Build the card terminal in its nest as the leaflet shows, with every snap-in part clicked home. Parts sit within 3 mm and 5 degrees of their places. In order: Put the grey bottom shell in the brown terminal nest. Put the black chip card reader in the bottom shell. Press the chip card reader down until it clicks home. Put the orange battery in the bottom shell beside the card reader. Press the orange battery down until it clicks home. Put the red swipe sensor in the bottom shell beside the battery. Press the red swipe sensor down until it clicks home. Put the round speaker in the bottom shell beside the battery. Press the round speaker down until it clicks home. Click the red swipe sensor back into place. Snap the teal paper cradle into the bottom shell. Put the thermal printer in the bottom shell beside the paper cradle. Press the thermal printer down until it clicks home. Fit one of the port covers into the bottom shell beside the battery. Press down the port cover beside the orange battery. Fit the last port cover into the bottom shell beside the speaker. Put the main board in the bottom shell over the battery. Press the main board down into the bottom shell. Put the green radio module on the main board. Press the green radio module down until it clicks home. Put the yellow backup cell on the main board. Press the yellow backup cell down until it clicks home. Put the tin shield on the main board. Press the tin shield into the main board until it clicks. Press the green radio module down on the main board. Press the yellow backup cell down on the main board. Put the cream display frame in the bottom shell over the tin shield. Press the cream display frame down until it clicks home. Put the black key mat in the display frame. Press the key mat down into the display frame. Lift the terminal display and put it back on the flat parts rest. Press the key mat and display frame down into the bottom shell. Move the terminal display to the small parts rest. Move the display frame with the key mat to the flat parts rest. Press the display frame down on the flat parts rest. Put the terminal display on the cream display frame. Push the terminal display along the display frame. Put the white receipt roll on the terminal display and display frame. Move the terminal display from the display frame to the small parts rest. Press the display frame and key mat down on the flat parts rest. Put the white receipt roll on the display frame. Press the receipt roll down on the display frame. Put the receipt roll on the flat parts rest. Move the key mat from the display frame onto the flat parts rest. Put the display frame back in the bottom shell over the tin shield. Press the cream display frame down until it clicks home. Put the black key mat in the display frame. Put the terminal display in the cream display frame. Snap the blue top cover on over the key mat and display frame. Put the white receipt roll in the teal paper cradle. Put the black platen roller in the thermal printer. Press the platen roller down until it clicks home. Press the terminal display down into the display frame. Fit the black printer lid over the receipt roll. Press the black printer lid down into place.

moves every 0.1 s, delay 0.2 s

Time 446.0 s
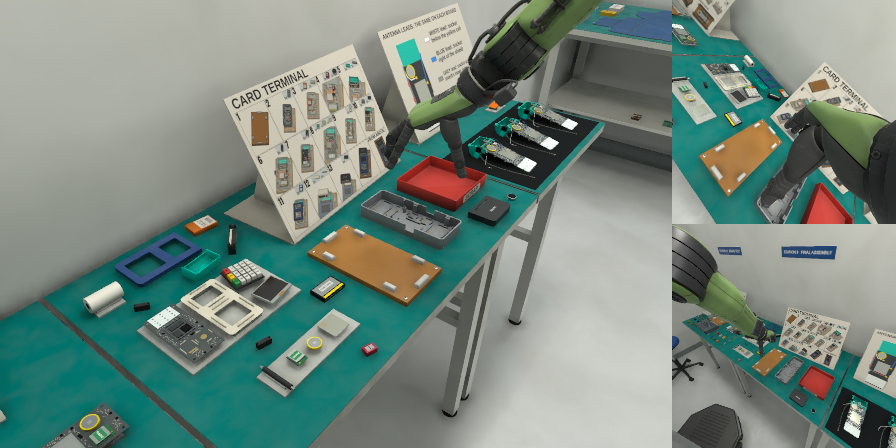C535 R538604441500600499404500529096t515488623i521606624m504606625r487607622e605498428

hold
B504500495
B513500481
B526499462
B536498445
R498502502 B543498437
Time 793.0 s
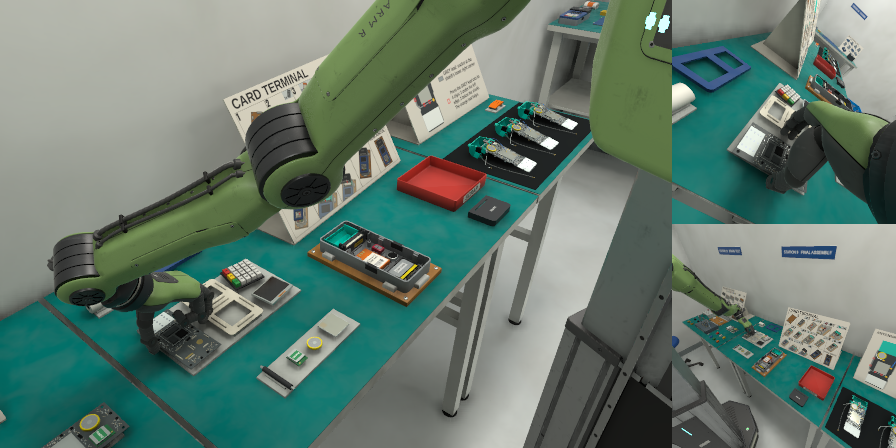C535 R437648392499600500560500580068t515505624i523588625m506589625r490540566e490564375

hold
hold
R500501500
R500502500e499502500
R500503499
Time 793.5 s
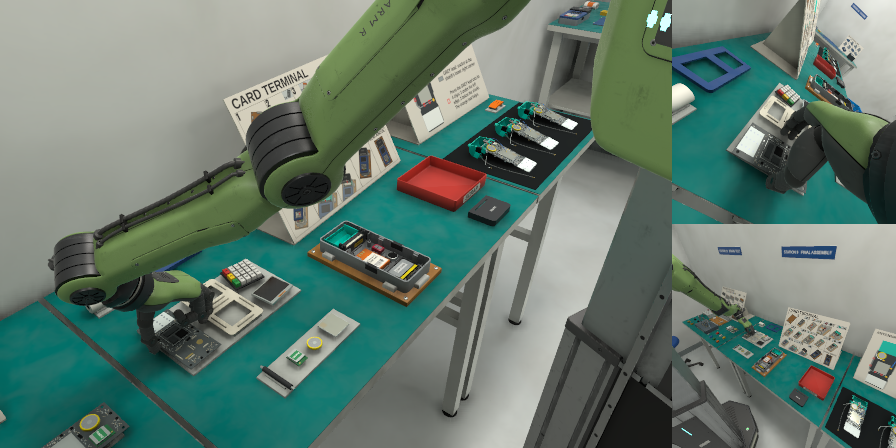C535 R437648392499600500560501580068t515505624i523588625m506589625r490540566e490564375

R500503499e499505500
R500504500
R500505500e499505500
R500504500
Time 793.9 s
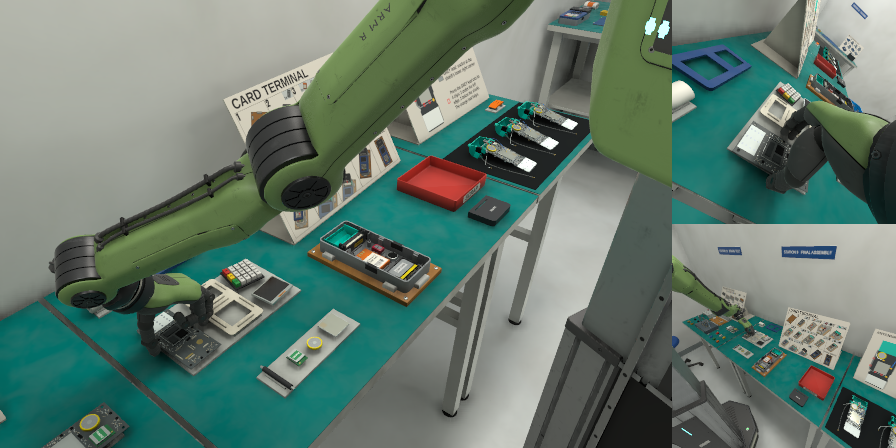C535 R437649392499600500560501580068t515505624i523588625m506589625r490540566e490565375

R500503500e500505500
R500502500
hold
R500500500
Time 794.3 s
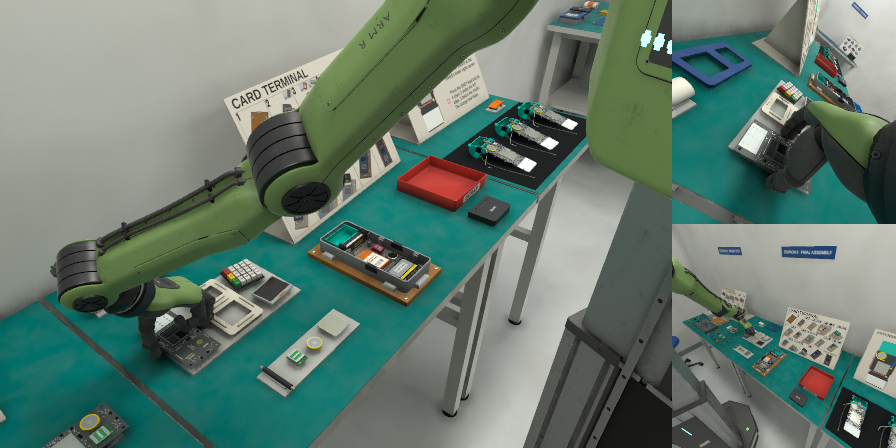C535 R437650392499600500560501580068t515505624i523588625m506589625r490540566e490567375

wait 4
Rt500504500i500495500m500496500
Rt500511500i500489500m500489500
Rt500505500i500498500m500498500r500500499
Rt500509500i500497500m500496500r500500497
Rt501514499i500494500m500496499
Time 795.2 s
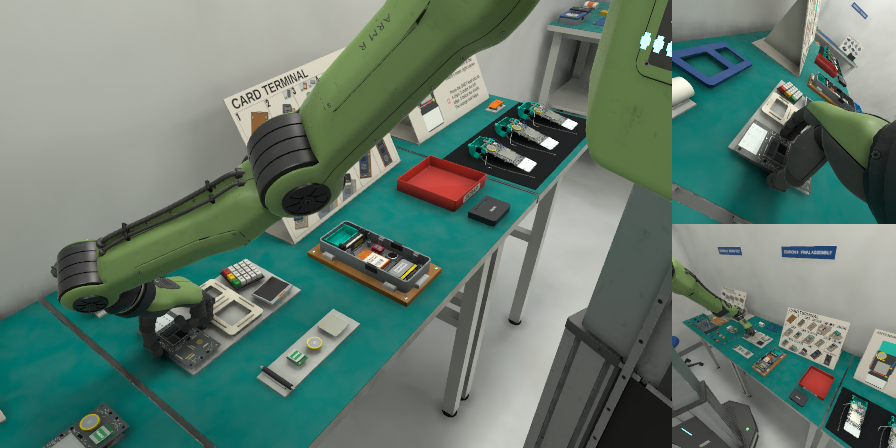C535 R437650392499600500560500580058t515510624i523583625m506584625r490540566e490567375

Rm500494499r500500497
Rt501514498i499491499m500492498r500500497
Ri499490499m500492499r500500497
Ri499491499r500500497
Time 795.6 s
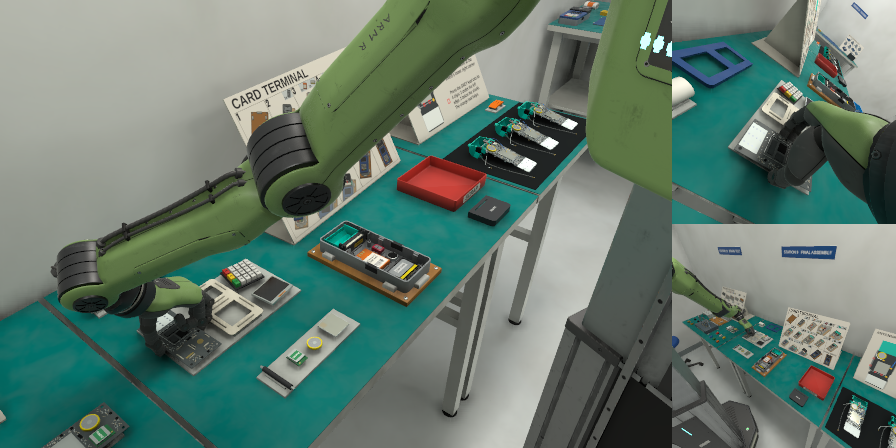C535 R437650392499600500560500580055t515512625i524583626m506583625r490540563e490567375

Rr500501497
hold
Rt501515499r500501498
hold
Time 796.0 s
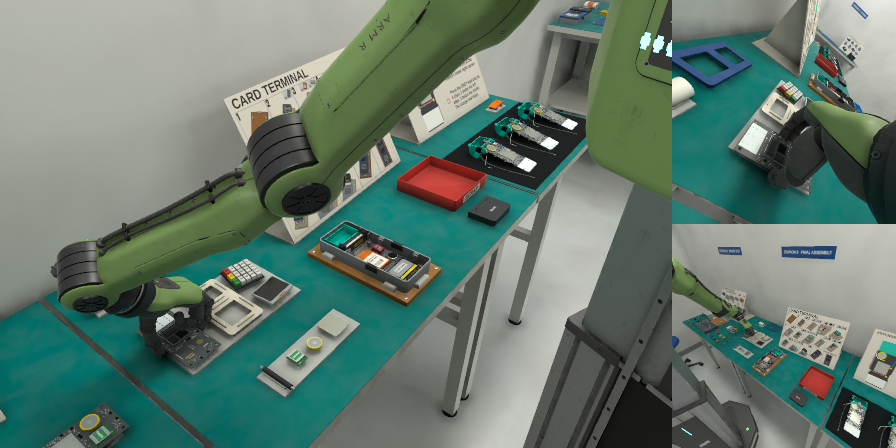C535 R437651392499600500560501580055t515512624i523582625m506582625r490541559e490567375

R500499500
R500495500r500501499e500495500
R500487500e500486500
R500478500e500480500
R501475500e501478501
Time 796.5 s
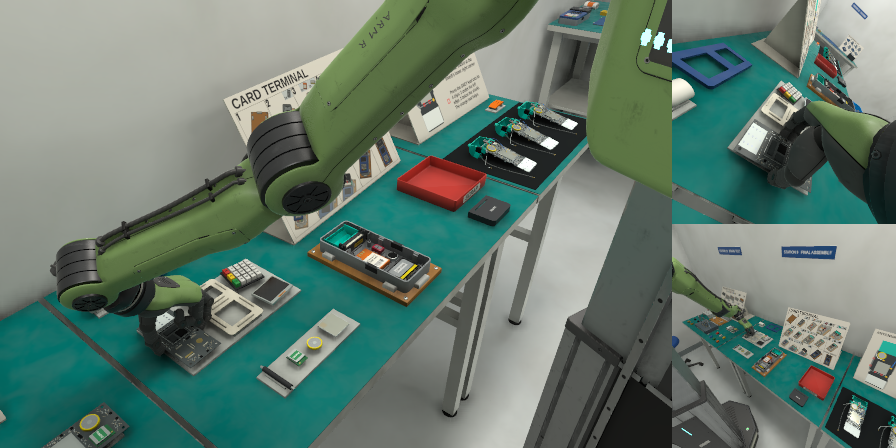C535 R437649392499600500560500580055t515512625i523582625m506582625r490542557e490566375

R501476500e501478500
R501482500e499479499
R500490500
hold
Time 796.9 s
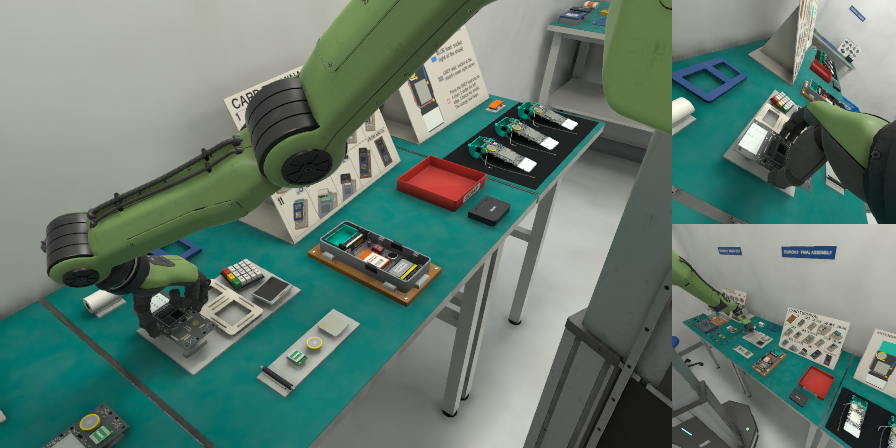C535 R437639392499600500560500580055t515512625i523582625m506582625r490543556e490558376

hold
hold
hold
R503501499500498501500
R506503498500494502500
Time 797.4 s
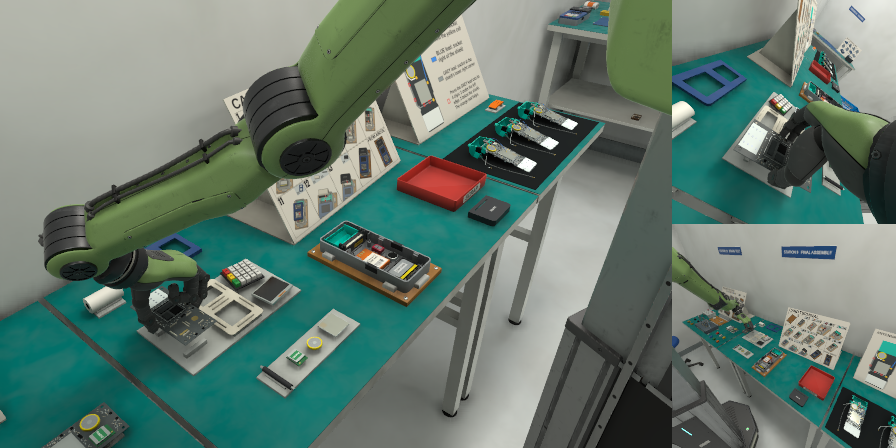C535 R437638392499600500560500580055t515512625i523582625m506582625r490543556e490555376

R512505499499490504500
R515505501499486505500
R516503504498484505500
R515501506498483504500
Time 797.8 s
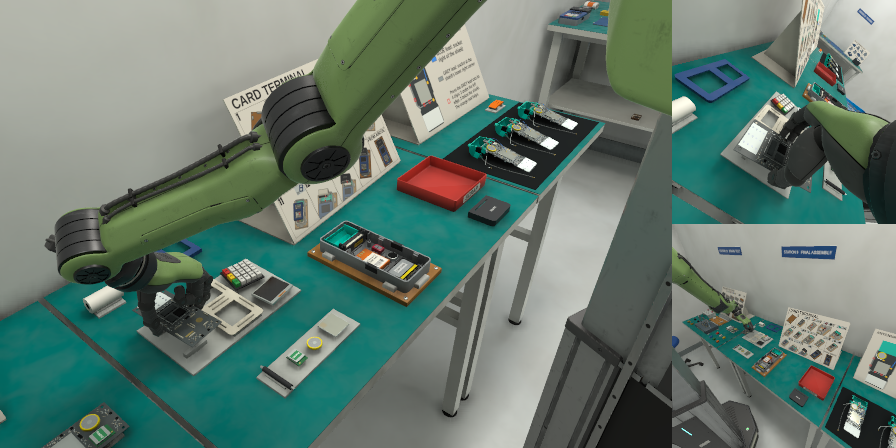C535 R439639392496600500554502584055t515512625i523582625m506582625r490543556e496559379

R513499508499483504500
R510498510499483503500
R507497512499483503500
R506497512500483502500
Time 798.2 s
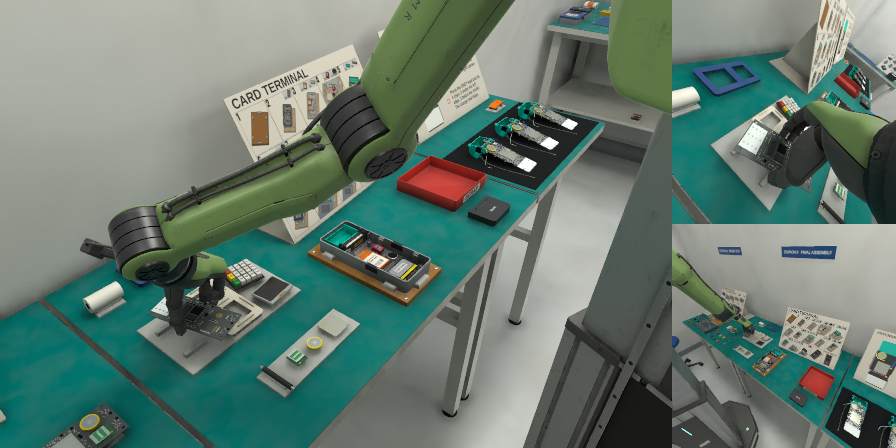C535 R446639394490599496532507594055t515512625i523582625m506582625r490543556e511563390

R505496512500483502500
R504495511501483501500
R502494511501482501500
R501493511501482501500
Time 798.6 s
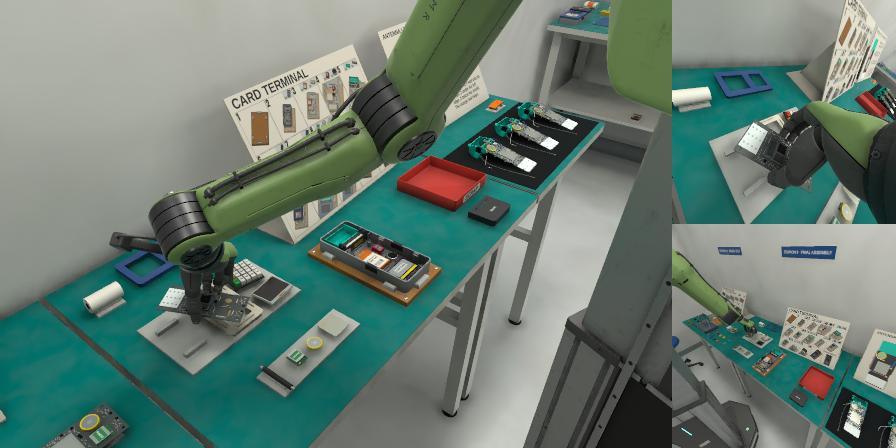C535 R448638398488599493508508599055t515512625i523582625m506582625r490543556e520562400

R501493511502483501500
R501493510502483500500
R501493509502483500500
R502493508502483500500
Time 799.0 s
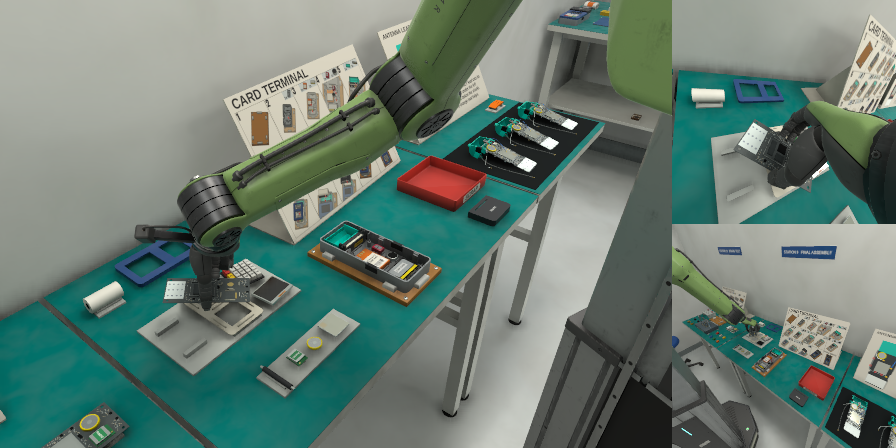C535 R449635402489599492482506598055t515512625i523582625m506582625r490543556e525559408

R502493508503483500500
R501494508503483499500
R501494506503483499500
R501494505503483499500
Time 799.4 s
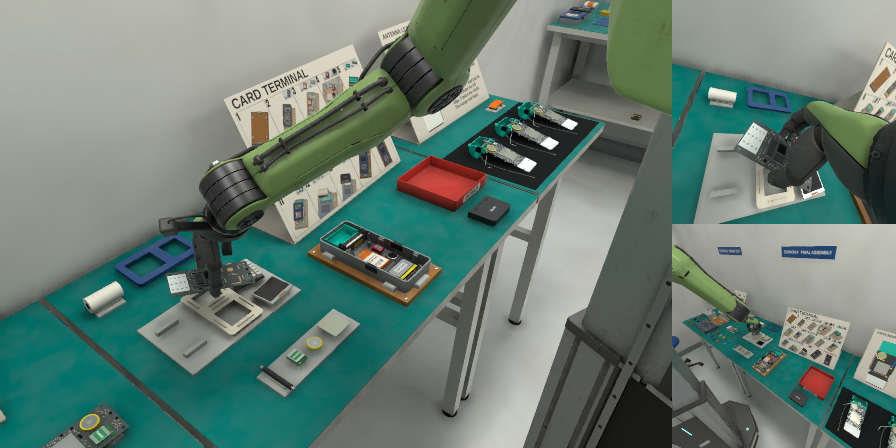C535 R450633405491599493459502591055t515512625i523582625m506582625r490543556e529554416

R502494505503482499500
R502494505503482499500
R502495504502483499500
R501496504502483499500
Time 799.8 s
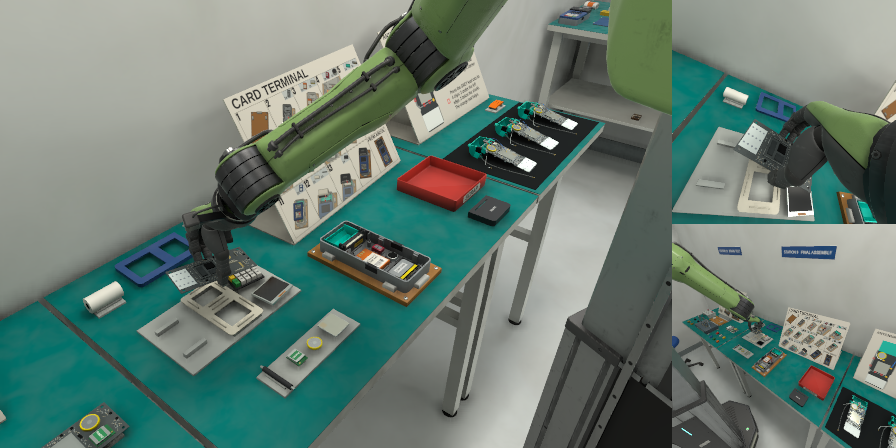C535 R451630408494600496437499578055t515512625i523582625m506582625r490543556e530548423

R502496503502483499500
R503496502502483499500
R503496502503483499500
R504497503503483499500
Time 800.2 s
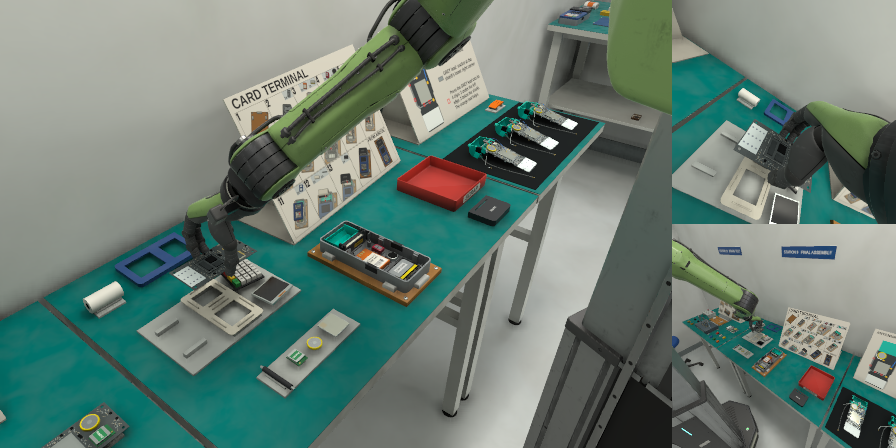C535 R453629410496600498420497560055t515512625i523582625m506582625r490543556e531542428

R504497502502483499500
R505498502502483499500
R507499502501482498500
R508499502501482498500
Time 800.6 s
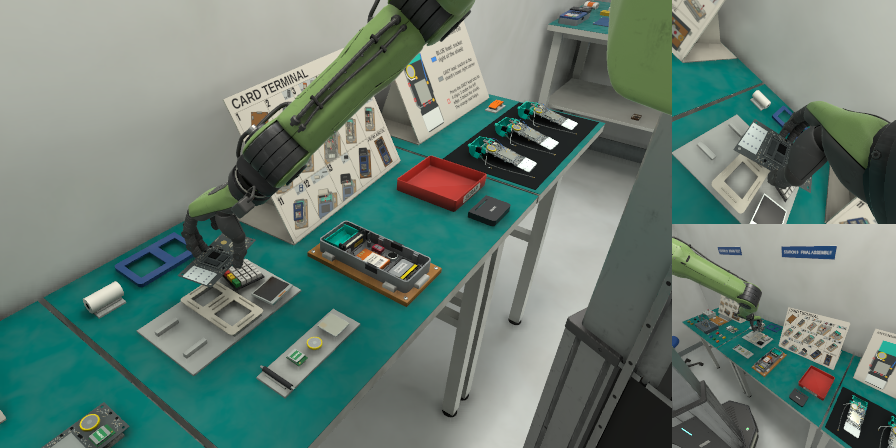C535 R455627411497600501408497538055t515512625i523582625m506582625r490543556e531536433

R508499502501483498500
R508499502501483498500
R509499502500483498500
R510499501499483498500
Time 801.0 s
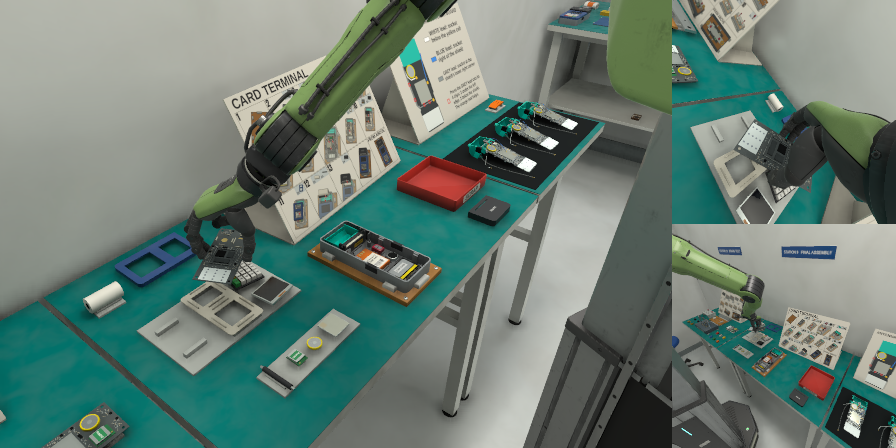C535 R458627412499600503401499514055t515512625i523582625m506582625r490543556e530529437

R510499502499483498500
R511499503499483499500
R512499504499483498500
R514499504498483498500
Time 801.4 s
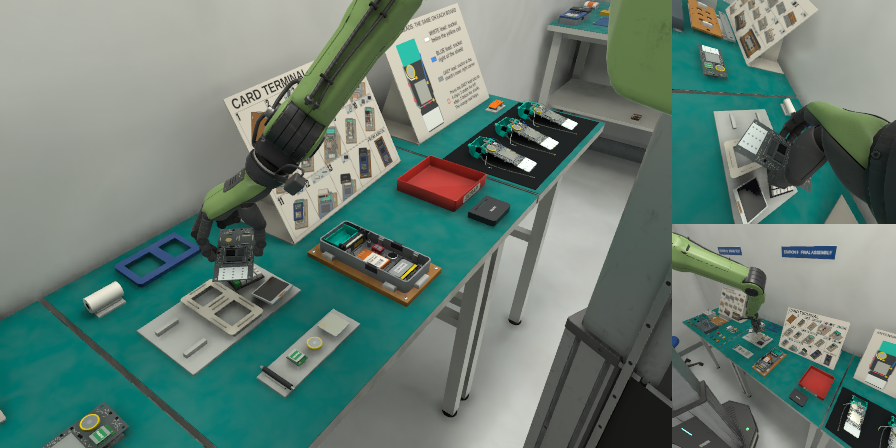C535 R463627413501600503401501489055t515512625i523582625m506582625r490543556e528523440

R512500503498486498500
R509499503499490499500
R505499502500495500500
R502499500500498500500
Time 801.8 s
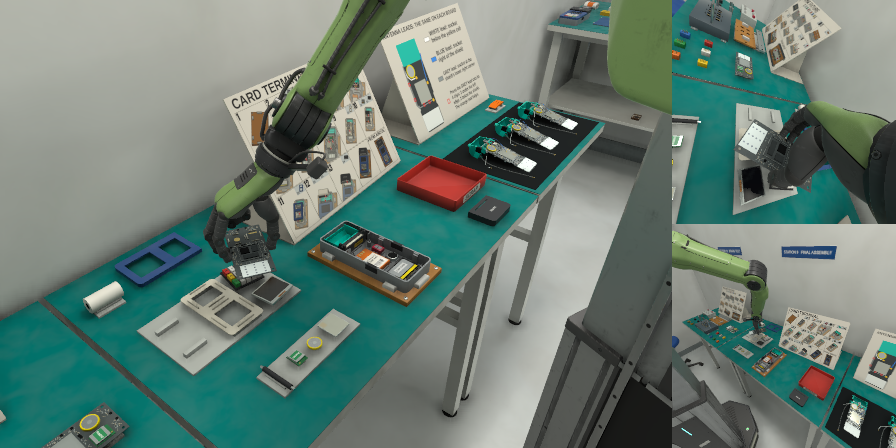C535 R468627415503600501406503466055t515512625i523582625m506582625r490543556e527518442

hold
hold
hold
B495500503
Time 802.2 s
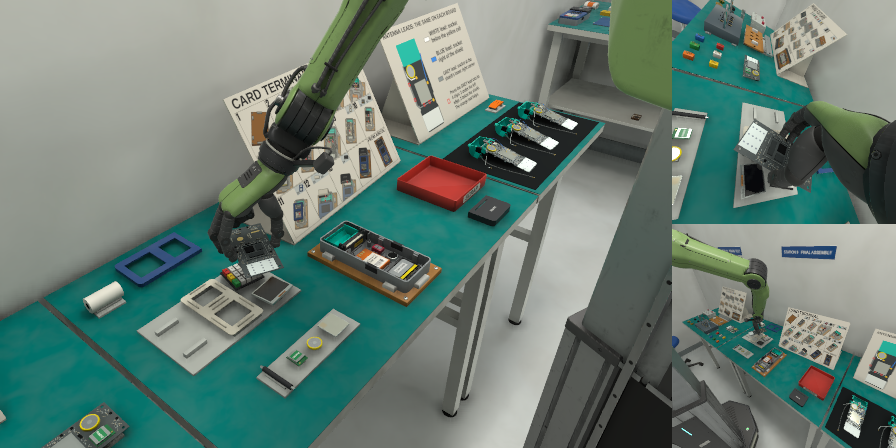C535 R470626416503600501408503461055t515512625i523582625m506582625r490543556e527517442

R500500500 B487500507
B478500513
B469499519
B460499525
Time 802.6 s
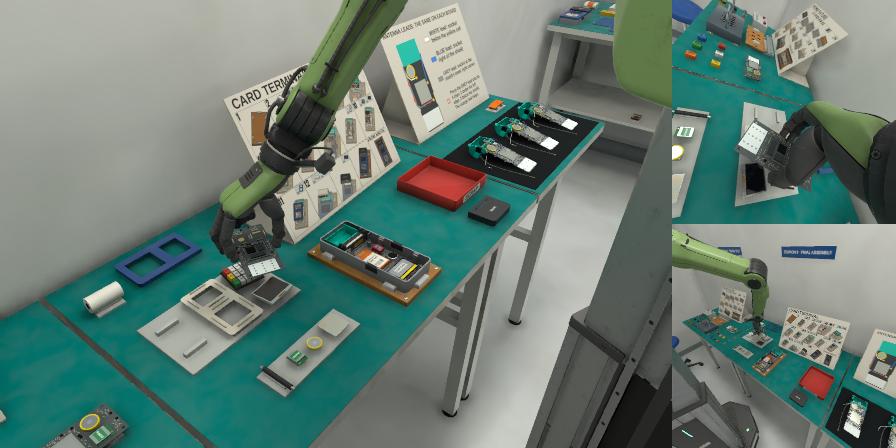C535 R471626416503600501408503460055t515512625i523582625m506582625r490543556e528517443

R501500500 B452499528
B445499531
B440498536
B435498540
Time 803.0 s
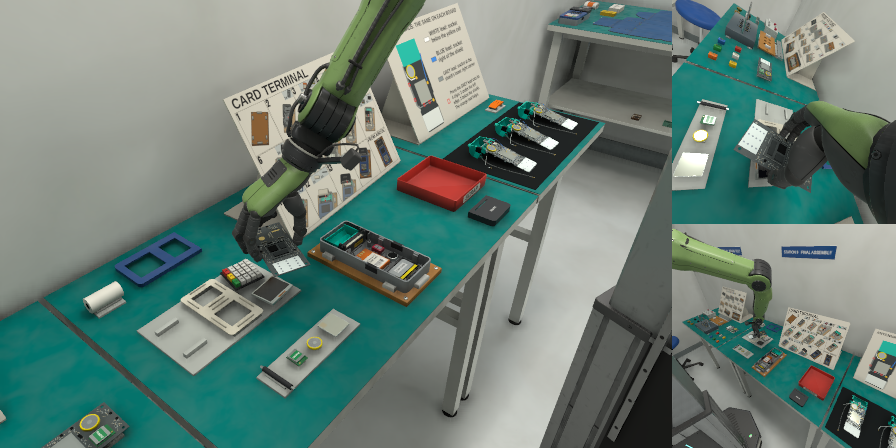C535 R480626417503600501411503454055t515512625i523582625m506582625r490543556e534517448

B431497541
R500500500 B428497542
B427497543
R500500500 B427497542
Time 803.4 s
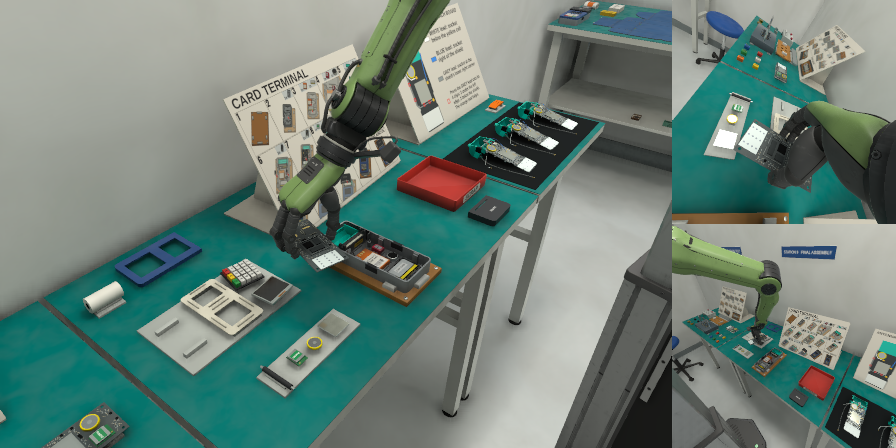C535 R495626420503600502417503444055t515512625i523582625m506582625r490543556e545517456

B428497543
B430497541
B434497538
B440498535
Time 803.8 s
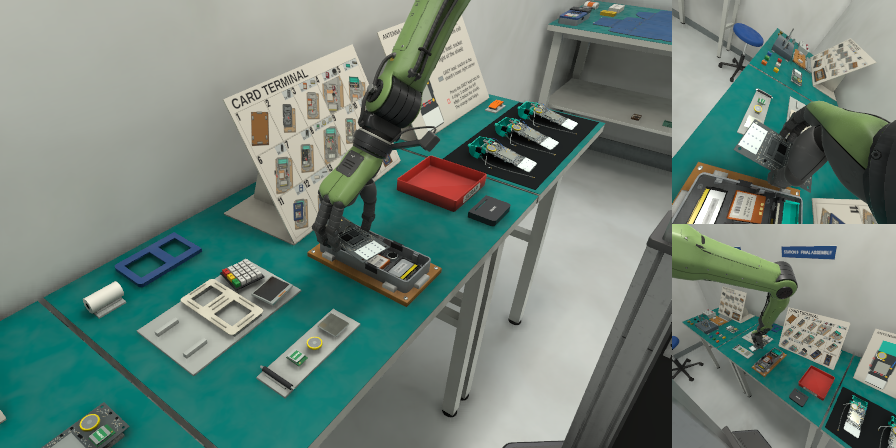C535 R510626426502600502425503434055t515512625i523582625m506582625r490543556e555517468

B446498531
B453498528
B460499523
B468499517
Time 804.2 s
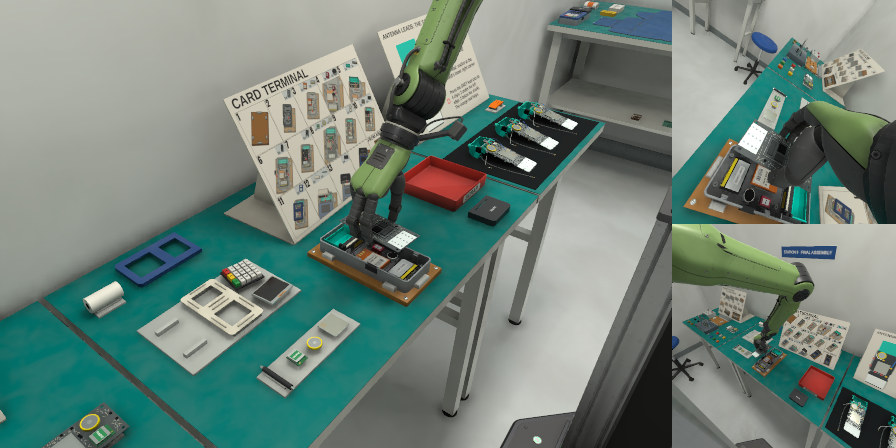C535 R522626432502600502432503427055t515512625i523582625m506582625r490543556e562517479

R499501500 B477499512
B487499508
hold
hold
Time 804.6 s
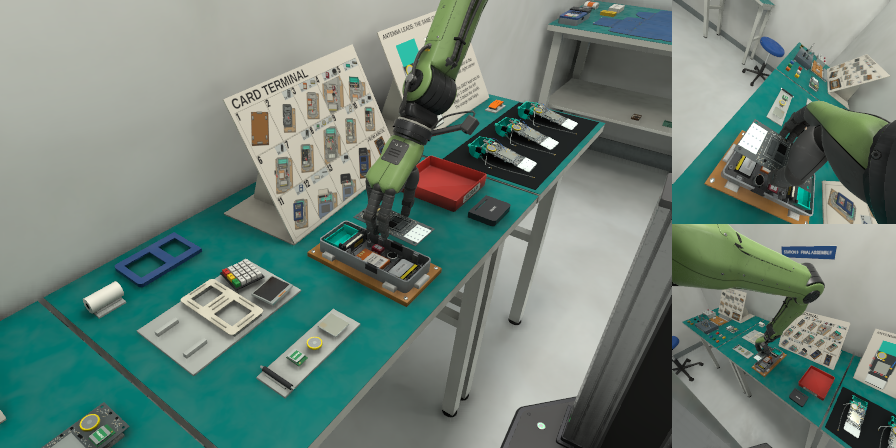C535 R528626436502600502436503423055t515512625i523582625m506582625r490543556e566517485

R499500498
hold
hold
hold
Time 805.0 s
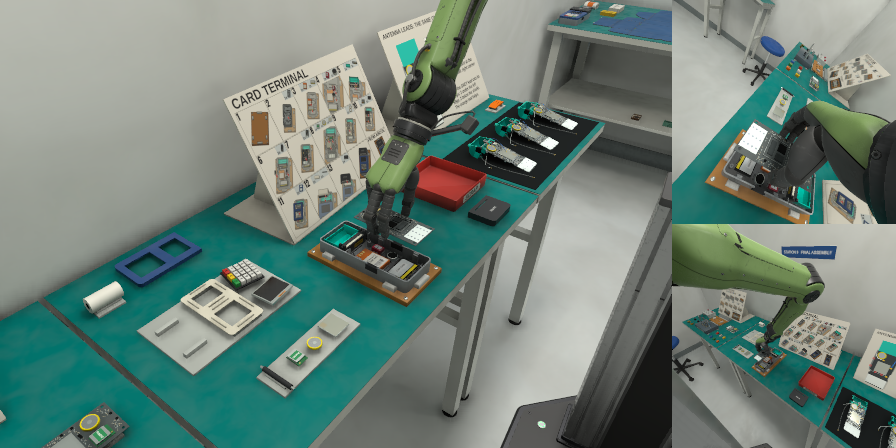C535 R527626436502600502436503423055t515512625i523582625m506582625r490543556e567517486

hold
hold
R499500500 B500500500
R498500501500499500500
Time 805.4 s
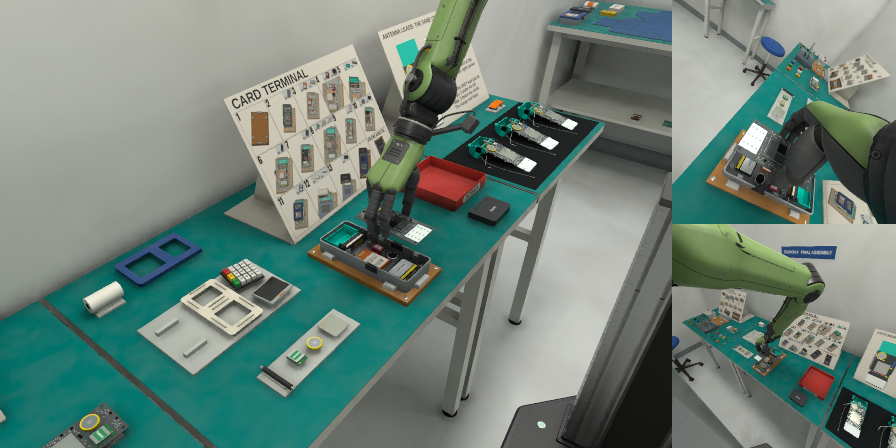C535 R528626436502600502436503423055t515512625i523582625m506582625r490543556e566517485

R497500502499499501500
R497500501
hold
hold
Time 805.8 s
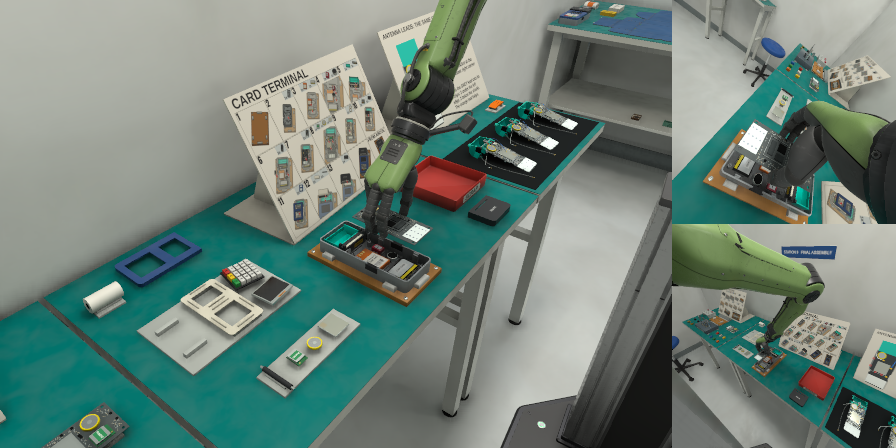C535 R527626436502600501437502423055t515512625i523582625m506582625r490543556e566517485

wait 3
R500500500
R500501500
R500502500
R500502500e499502500
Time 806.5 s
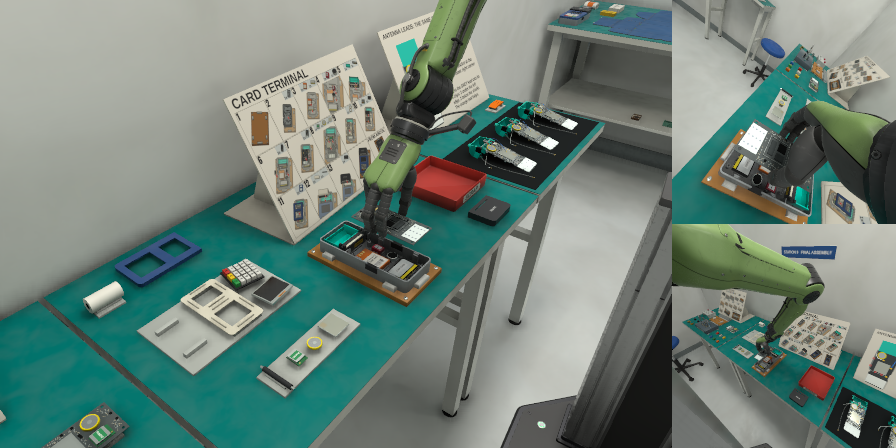C535 R526626436501600501437502423055t515512625i523582625m506582625r490543556e567518485

R500502500
R500503500
R500503500
R500503500e498503500
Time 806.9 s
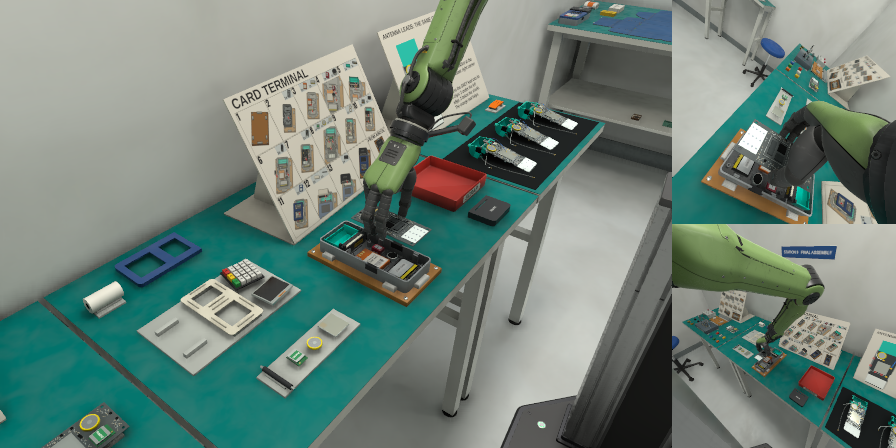C535 R526627436501600501437502423055t515512625i523582625m506582625r490543556e567519485

R500503499
R500504499e498504500
R500504500
R500505500e498504500
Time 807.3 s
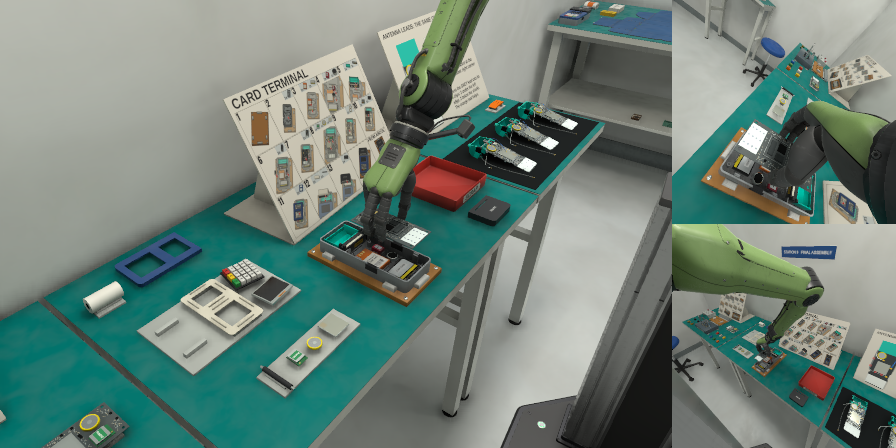C535 R526629436501600501437502423055t515512625i523582625m506582625r490543556e567520485

R500505500
R501505500e499505500
R501505500e499504500
R500505499
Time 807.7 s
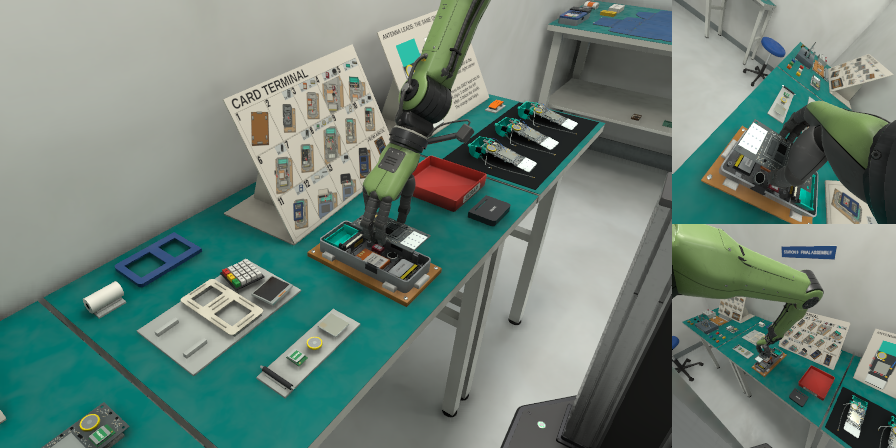C535 R526631436501600501437502423055t515512625i523582625m506582625r490543556e567522485

R500505499e499505500
R500505499
R500506500e499505500
R500505500
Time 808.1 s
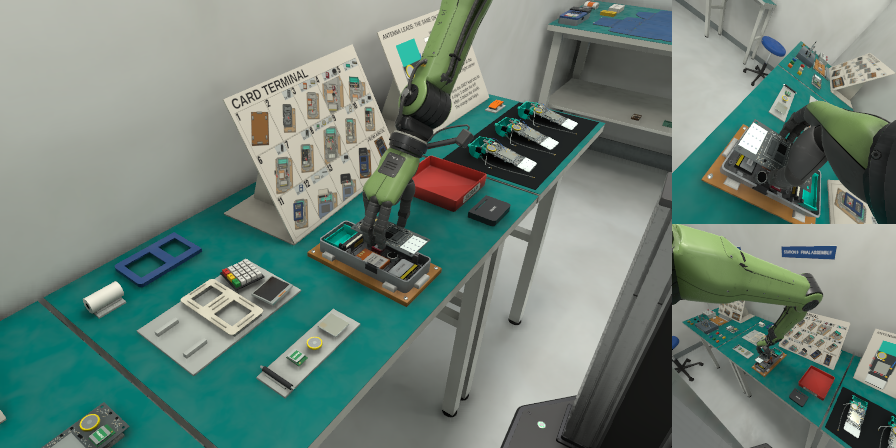C535 R526633436501600501437502423055t515512625i523582625m506582625r490543556e567524485

R500505500e499505500
R500505500
R500506500e499505500
R500505500
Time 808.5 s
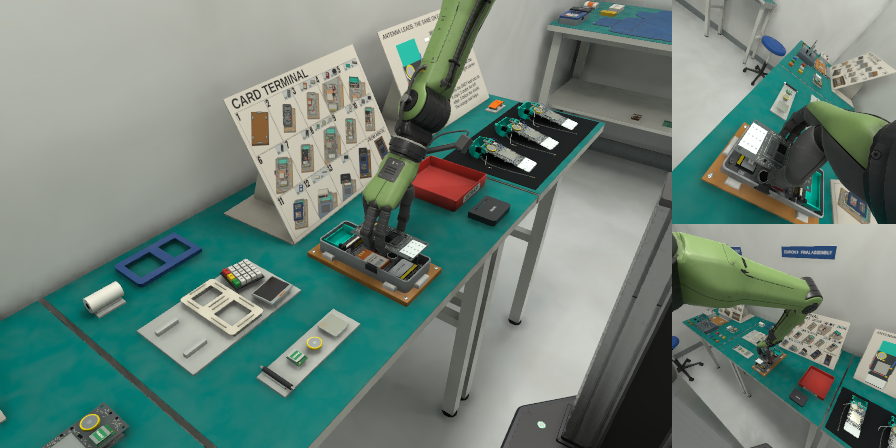C535 R526635436501600501437502423055t515512625i523582625m506582625r490543556e567526485

R500505500e498505500
R500504500
R501505499e498504500
R501504499
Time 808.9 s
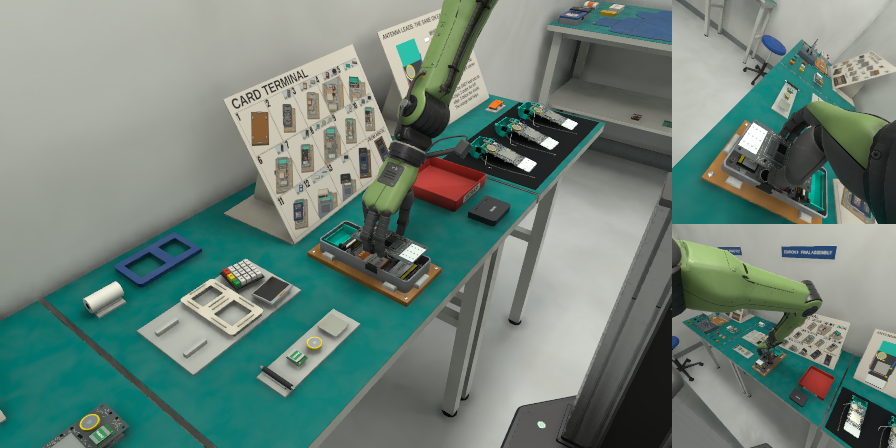C535 R526637436501600501437502423055t515512625i523582625m506582625r490543556e567528485

R500504500e498504500
R500504500
R500504500e499504500
R500503500
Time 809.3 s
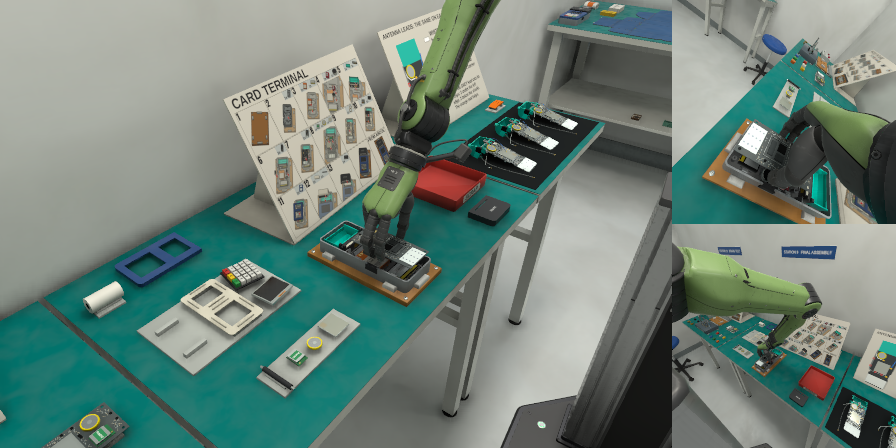C535 R526639436501600501437502423055t515512625i523582625m506582625r490543556e567530485

R500503500
hold
R500502499
hold
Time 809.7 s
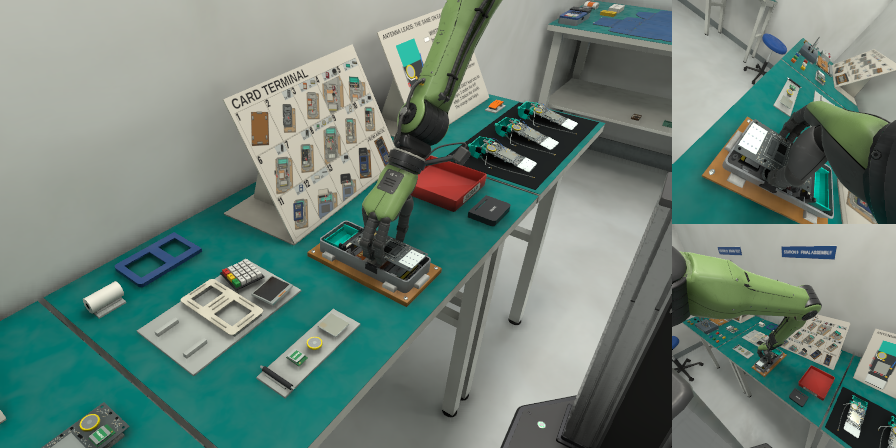C535 R526641436501600501437502423055t515512625i523582625m506582625r490543556e567532485

R500501500
R500501500
hold
hold
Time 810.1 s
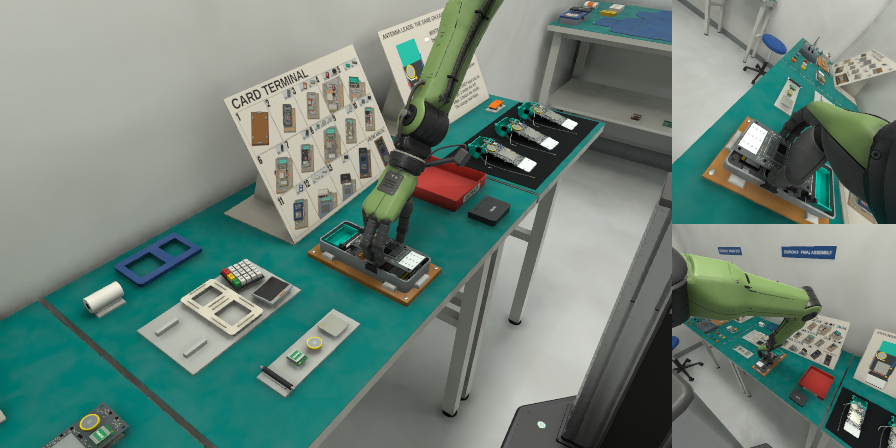C535 R526641436501600501437502423055t515512625i523582625m506582625r490543556e567532485

hold
R501500501500499500500
R500501501
R500501501
hold
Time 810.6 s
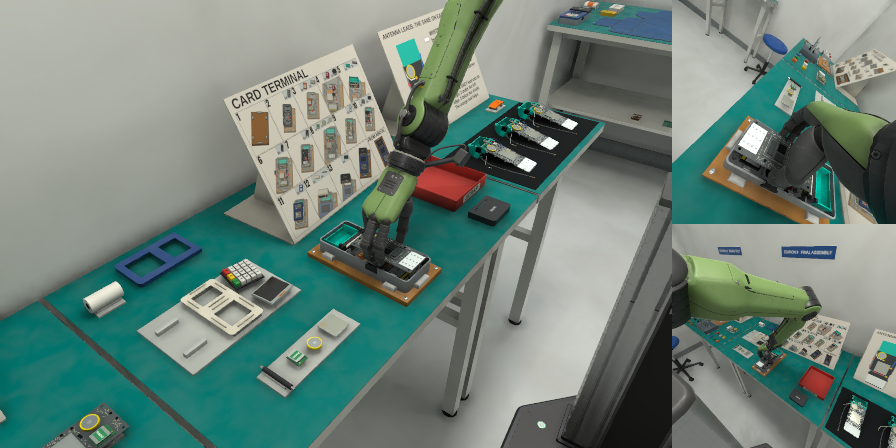C535 R526641436501600501437502422055t515512625i523582625m506582625r490543556e567533485

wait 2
R500501500
R500502500
R500502500
R500501500
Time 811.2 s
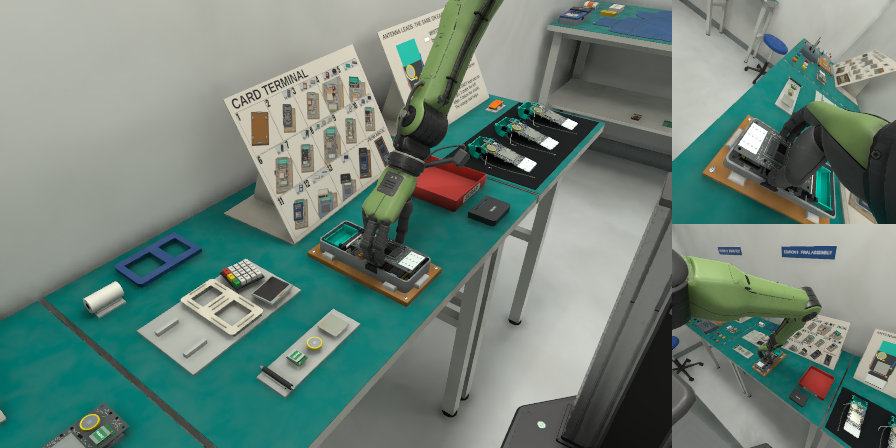C535 R526642437501600501437502422055t515512625i523582625m506582625r490543556e567533485

hold
hold
Rt501511499i500495500m499496500
Rt500503500i500498500m500499500
Rt500499500i500501500m500501500
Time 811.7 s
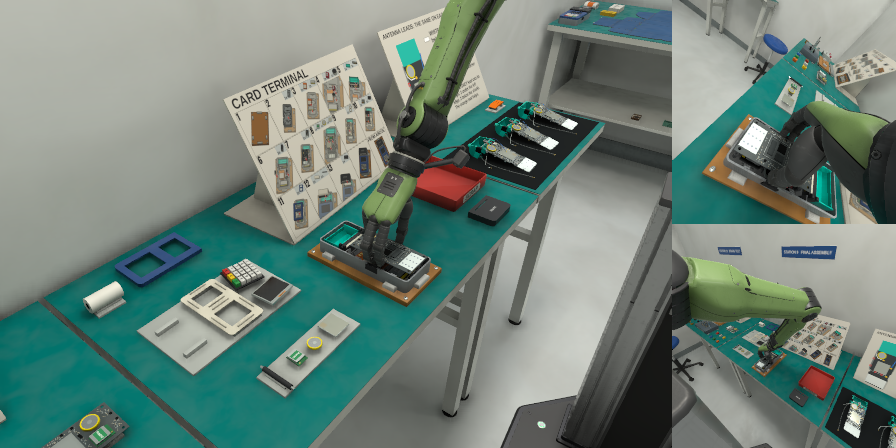C535 R526642437501600501437502422055t515512625i523582625m506582625r490543556e567533485

Rt500498500i500502500m500502500
Rt500497500i500503500m500503500
Rt500496500i500504500m500504500
Rt500493500i500507500m500507500r500498504
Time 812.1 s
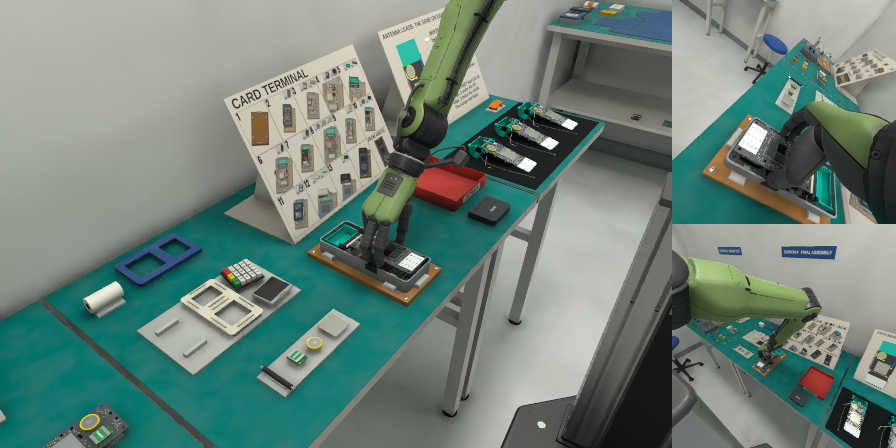C535 R526642437501600501437502422059t515510625i524584625m506584625r490543556e567533485

Rr500499505
Rr500499505
Rr500499505
Rr500499504
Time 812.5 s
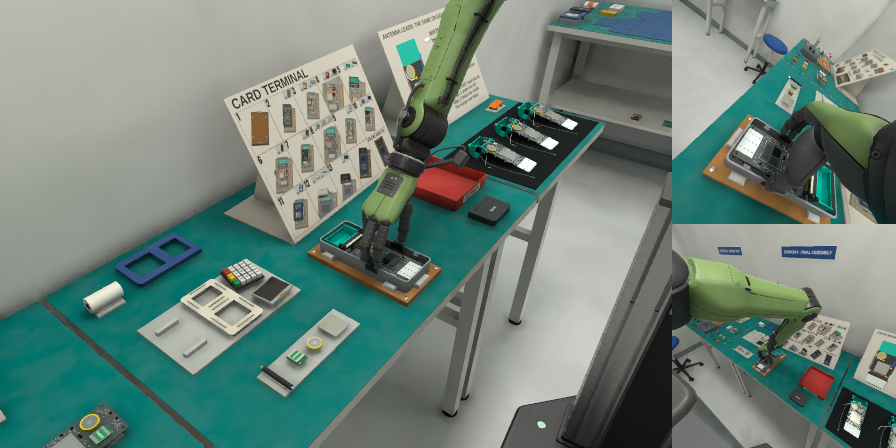C535 R526642437501600501437502422073t515503625i524591625m506591626r490541561e567533485

Rr500500503
hold
Rr500500501
hold
Rt500504500i500495500m500495500
hold
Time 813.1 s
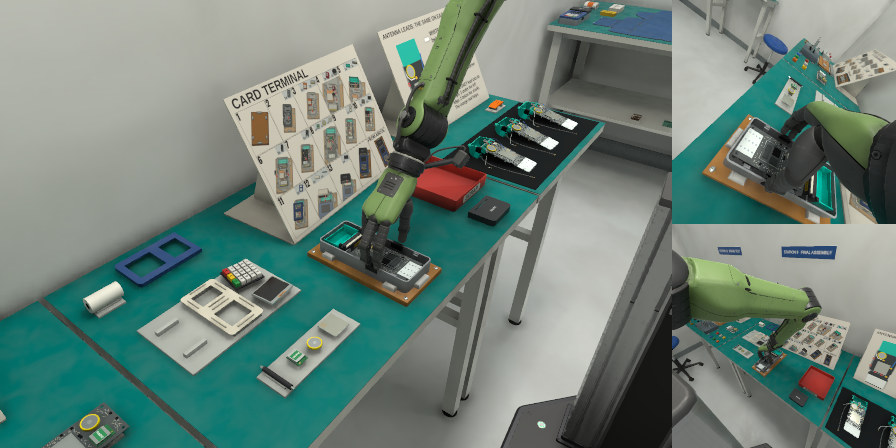C535 R526642437501600501437502422074t515502625i524591625m506591625r490540566e567533485

Rt500504500i500495500m500495500
Rt500504500i500495500m500495500
Rt500504500i500495500m500495500
Rt500504500i500495500m500495500
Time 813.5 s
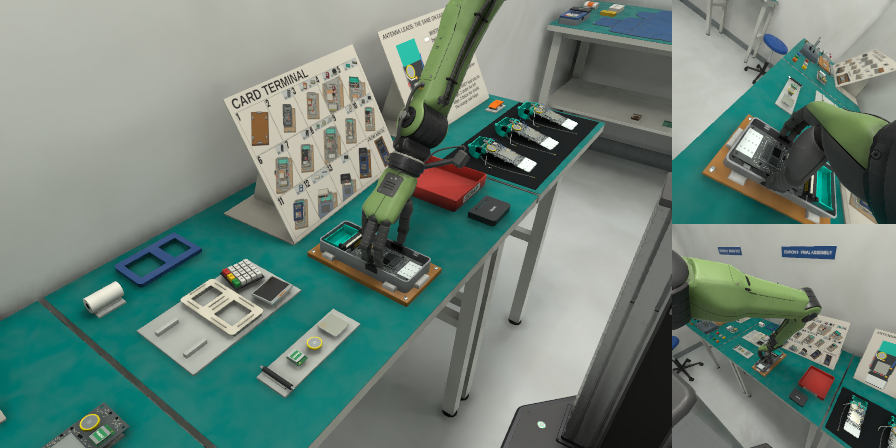C535 R526642437501600501437502422064t515506625i524585625m506586626r490540566e567533485

Rt500504500i500495500m500495500
Rt500504500i500495500m500495500
Rt500504500i500495500m500495500
Rt500504500i500495500m500495500
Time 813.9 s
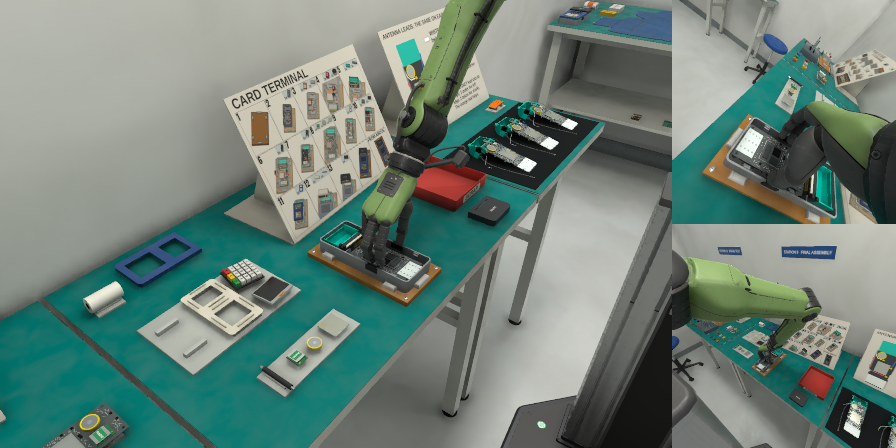C535 R526642437501600501437502422052t515511625i524579625m506579626r490540566e567533485

Rt500504500i500495500m500495500
Rt500504500i500495500m500495500
Rt500505500i500495500m500495500
Rt500505500i500495500m500495500
